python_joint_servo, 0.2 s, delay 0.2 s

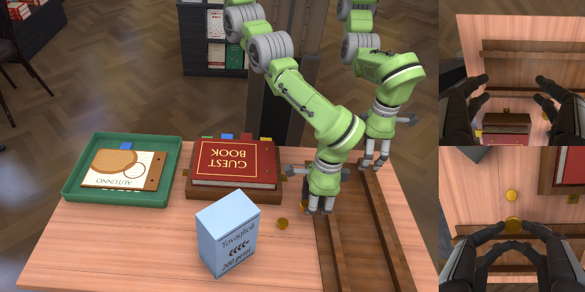R joints -27 34 41 19 142 115 -14, 595 63 942, 0 0 -100, -100 -4 0, 23, tips 18 -17 146, 18 22 147, -18 5 141, -18 -5 141. L joints 1 -34 86 62 65 -153 -115, 435 205 984, 0 -1 -100, 100 4 -1, 79, tips 18 48 146, 18 -48 146, -18 -48 147, -18 48 146. Torso joints 770. Base. Camera 1095 -113 1609, -71 -9 -69, -12 99 0
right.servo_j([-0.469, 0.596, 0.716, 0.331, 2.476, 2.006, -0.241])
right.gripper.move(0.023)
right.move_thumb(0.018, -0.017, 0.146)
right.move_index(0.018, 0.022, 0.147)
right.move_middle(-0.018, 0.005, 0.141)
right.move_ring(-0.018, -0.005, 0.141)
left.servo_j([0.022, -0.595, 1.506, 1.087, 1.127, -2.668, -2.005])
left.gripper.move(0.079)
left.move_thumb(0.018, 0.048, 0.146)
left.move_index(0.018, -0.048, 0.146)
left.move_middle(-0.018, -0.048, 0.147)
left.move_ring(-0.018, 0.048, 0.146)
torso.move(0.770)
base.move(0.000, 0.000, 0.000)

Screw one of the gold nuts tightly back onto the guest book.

right.servo_j([-0.455, 0.422, 0.993, 0.349, 2.368, 2.201, -0.655])
right.gripper.move(0.008)
right.move_thumb(0.018, 0.017, 0.126)
right.move_index(0.018, -0.027, 0.115)
right.move_middle(-0.018, -0.028, 0.118)
right.move_ring(-0.018, 0.028, 0.118)
left.servo_j([0.021, -0.597, 1.509, 1.087, 1.128, -2.669, -2.003])
left.move_ring(-0.018, 0.049, 0.146)
